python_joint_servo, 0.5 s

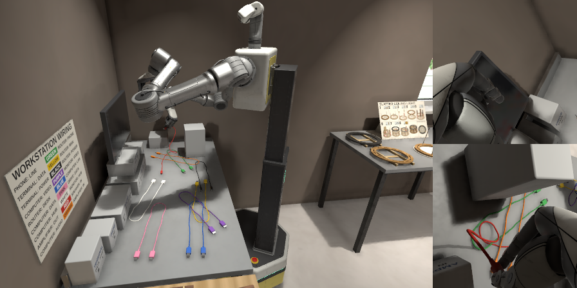R joints 36 18 -28 89 55 -98 -119, 645 -97 166, 50 16 -85, -81 43 -39, 0, tips 17 40 135, 17 63 136, 7 49 69, -11 46 62. L joints 52 53 -41 136 48 -102 70, 571 178 445, -1 3 -100, -100 9 1, 65, tips 9 5 134, 16 -105 136, 7 -47 80, -11 -44 71. Torso joints 878. Base. Camera -208 1281 776, 30 -85 -42, -94 -34 1
right.servo_j([0.626, 0.307, -0.495, 1.556, 0.966, -1.711, -2.071])
right.gripper.move(0.000)
right.move_thumb(0.017, 0.040, 0.135)
right.move_index(0.017, 0.063, 0.136)
right.move_middle(0.007, 0.049, 0.069)
right.move_ring(-0.011, 0.046, 0.062)
left.servo_j([0.911, 0.923, -0.722, 2.376, 0.836, -1.779, 1.214])
left.gripper.move(0.065)
left.move_thumb(0.009, 0.005, 0.134)
left.move_index(0.016, -0.105, 0.136)
left.move_middle(0.007, -0.047, 0.080)
left.move_ring(-0.011, -0.044, 0.071)
torso.move(0.878)
base.move(0.000, 0.000, 0.000)

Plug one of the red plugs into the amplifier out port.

right.servo_j([0.502, 0.340, -0.468, 1.705, 0.803, -1.599, -1.939])
right.move_thumb(0.020, 0.049, 0.132)
right.move_index(0.018, 0.053, 0.133)
right.move_middle(0.007, 0.048, 0.068)
left.servo_j([0.936, 0.743, -0.969, 2.091, 0.674, -1.414, 0.768])
left.gripper.move(0.038)
left.move_thumb(0.013, -0.014, 0.134)
left.move_index(0.017, -0.085, 0.135)
torso.move(0.879)
